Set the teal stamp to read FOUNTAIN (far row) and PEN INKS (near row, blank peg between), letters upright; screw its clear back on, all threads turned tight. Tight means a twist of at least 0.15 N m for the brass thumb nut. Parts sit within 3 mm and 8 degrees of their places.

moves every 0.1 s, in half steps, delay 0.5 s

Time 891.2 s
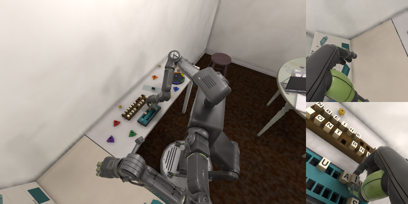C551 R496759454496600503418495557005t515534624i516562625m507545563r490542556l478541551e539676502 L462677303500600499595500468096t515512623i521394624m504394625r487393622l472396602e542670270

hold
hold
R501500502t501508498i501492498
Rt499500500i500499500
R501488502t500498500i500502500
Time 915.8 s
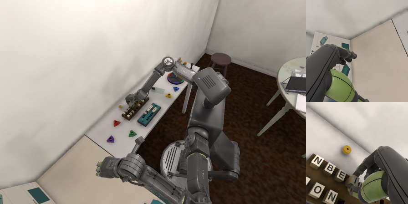C551 R454759457497600502418497557006t515531624i516560625m507544571r490540563l479540557e527681490 L462677303500600499595500468096t515512623i521394624m504394625r487393622l472396602e542670270

R569496477
R579498475m500500497l500501498
R585498474e513480506
R586498471m500501498r500501499l500501499
R584498472
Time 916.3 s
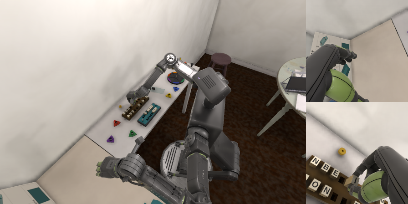C551 R459750455498600502418497557006t515531624i516560625m507544567r490540559l479540554e530675492 L462677303500600499595500468096t515512623i521394624m504394625r487393622l472396602e542670270

R583500473
R577504476r499501499
R571508478
R550508485
R530506490
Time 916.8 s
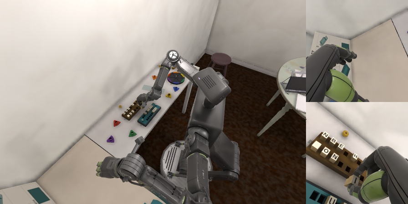C551 R481749447497600502418497557006t515531624i516560625m507544563r490541557l478542551e534670494 L462677303500600499595500468096t515512623i521394624m504394625r487393622l472396602e542670270

R514502496
hold
hold
hold
R502502503
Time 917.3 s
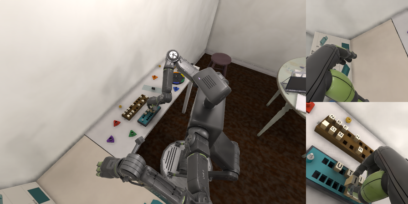C551 R498751442497600502418497557006t515531624i516560625m507545563r489542556l478542551e534669493 L462677303500600499595500468096t515512623i521394624m504394625r487393622l472396602e542670270

R502504503
R502508503
R501508502
R502510499
R503508501
R501508502
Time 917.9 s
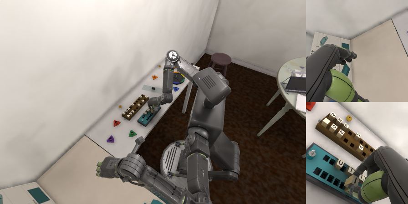C551 R499752441498600502418497557006t515531624i516560625m507545563r489542556l478542551e533670493 L462677303500600499595500468096t515512623i521394624m504394625r487393622l472396602e542670270

R501508502
R501510502
R501508502
R501508502
R503508501
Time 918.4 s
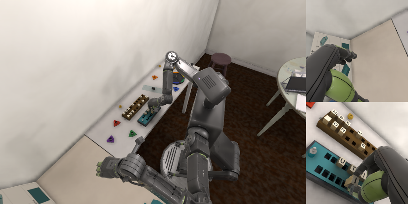C551 R499754441498600502418497557006t515531624i516560625m507545563r489542556l478542551e532671493 L462677303500600499595500468096t515512623i521394624m504394625r487393622l472396602e542670270

R503510501
R501508502
R501508502
R501508502
R503510501
